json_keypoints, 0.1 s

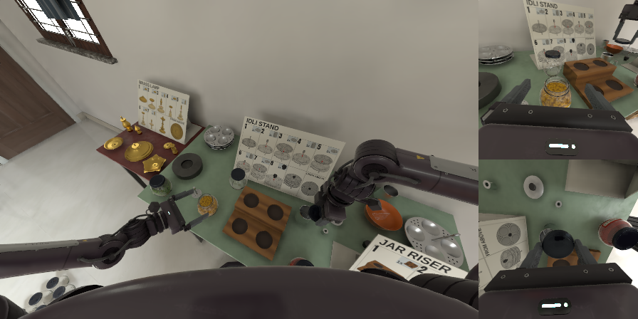R 314 -291 938, 1 1 -100, -95 30 0, 65. L 384 143 899, 54 -79 -28, -83 -56 0, 110. Base. Head -3 52. Camera 128 -4 1486, 62 -3 -78, -5 -100 0
{"right": {"points": [312.9, -291.5, 1057.6, 354.2, -303.5, 937.8, 273.3, -277.7, 937.4]}, "left": {"points": [319.6, 238.6, 932.7, 330.6, 106.7, 899.2, 438.1, 179.7, 899.4]}, "base": [0.0, 0.0, 0.000], "head": [-0.049, 0.899]}

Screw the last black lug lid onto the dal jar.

{"right": {"points": [323.3, -241.2, 1057.0, 361.2, -240.8, 937.0, 286.1, -235.4, 937.0]}, "left": {"points": [320.0, 238.9, 932.2, 330.8, 107.1, 898.8, 438.5, 180.0, 898.9]}, "base": [0.0, -0.1, 0.000]}
